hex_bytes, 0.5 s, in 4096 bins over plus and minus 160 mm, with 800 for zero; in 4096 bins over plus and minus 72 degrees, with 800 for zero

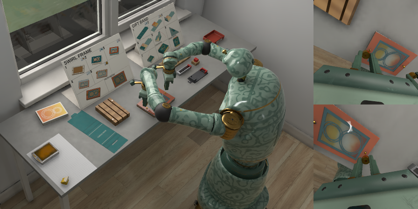R 191 1468 1596, 0 100 0, -13 0 99, 20. L 72 1465 1445, 0 100 1, 41 -1 91, 22. Base. Camera 1542, 7 71 70, 100 -9 0

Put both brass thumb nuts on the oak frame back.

800800800800800800E5280488F7E48017FE5FDE37800800800
